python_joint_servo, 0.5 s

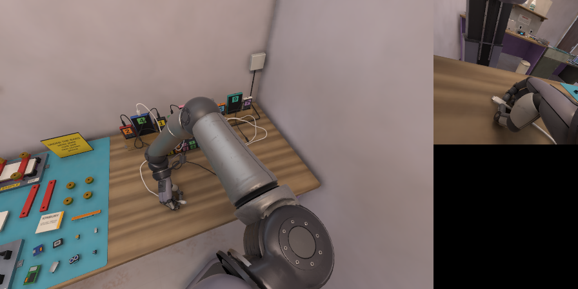R joints 101 19 25 78 -13 -73 -109, 368 -129 849, -42 -26 -87, -60 80 5, 2, tips 15 28 91, 16 48 92, 6 37 62, -8 33 56. Torso joints 821. Base. Head -45 51. Camera 105 -55 1488, 45 -44 -78, -70 -71 0
arm.servo_j([1.758, 0.328, 0.439, 1.356, -0.232, -1.280, -1.898])
arm.gripper.move(0.002)
arm.move_thumb(0.015, 0.028, 0.091)
arm.move_index(0.016, 0.048, 0.092)
arm.move_middle(0.006, 0.037, 0.062)
arm.move_ring(-0.008, 0.033, 0.056)
torso.move(0.821)
base.move(0.000, 0.000, 0.000)
head.move(-0.781, 0.892)

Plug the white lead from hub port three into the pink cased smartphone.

arm.servo_j([1.759, 0.329, 0.439, 1.357, -0.232, -1.281, -1.898])
arm.gripper.move(0.000)
arm.move_thumb(0.017, 0.041, 0.082)
arm.move_index(0.018, 0.035, 0.083)
arm.move_middle(0.006, 0.037, 0.057)
arm.move_ring(-0.008, 0.034, 0.052)
head.move(-0.778, 0.892)
